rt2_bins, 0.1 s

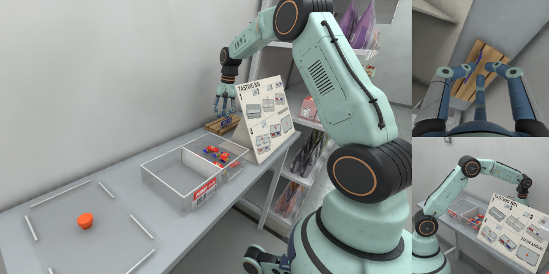R 450 -316 90, 0 2 -100, 99 -14 0, 20, tips 0 -18 146, 15 9 147, -15 9 146. Base. Camera 104 464 413, 42 -78 -47, -85 -52 8

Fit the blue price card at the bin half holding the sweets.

0 126 121 126 128 129 129 220 128 128 128 128 128 128 128 128 128 128 128 128
